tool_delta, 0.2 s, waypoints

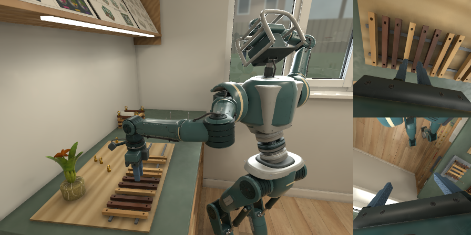R 448 92 1218, 0 100 0, -89 0 -46, 110. L -154 461 634, 1 100 0, 14 0 99, 24. Base. Camera 550, -1 34 94, 100 2 0

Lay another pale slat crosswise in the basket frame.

R500500500 L506398520501502505500 B499500500
